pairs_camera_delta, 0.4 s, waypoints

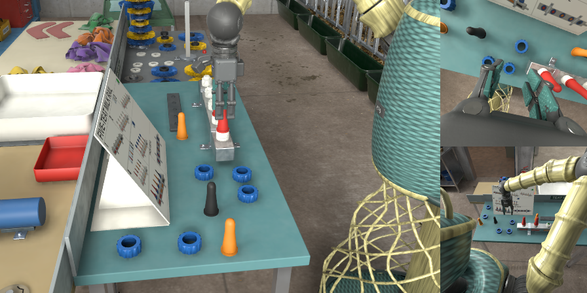R 8 -102 1164, -1 86 51, -14 -50 85, 50. Base. Camera 717, 2 -87 -50

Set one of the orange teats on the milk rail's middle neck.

position x=+7 y=+108 z=-105 rotation rx=-0.5 ry=-0.1 rz=+0.1 | base forward=+0 left=+0 turn_left=+0.0
